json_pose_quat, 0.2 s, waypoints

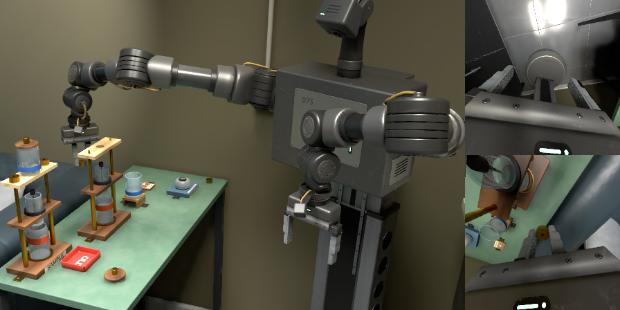R 411 -734 196, 0 0 -100, 94 -35 0, 26. L 364 129 234, 0 0 -100, 0 -100 0, 110. Base. Camera 1233 664 853, -69 -62 -37, -68 73 3
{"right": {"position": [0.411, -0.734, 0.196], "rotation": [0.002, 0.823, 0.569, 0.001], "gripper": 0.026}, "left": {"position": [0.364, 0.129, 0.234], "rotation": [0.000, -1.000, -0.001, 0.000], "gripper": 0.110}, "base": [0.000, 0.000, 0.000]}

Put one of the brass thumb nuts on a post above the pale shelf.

{"right": {"position": [0.432, -0.713, 0.243], "rotation": [0.002, 0.738, 0.675, 0.001], "gripper": 0.000}, "left": {"position": [0.364, 0.130, 0.234]}}
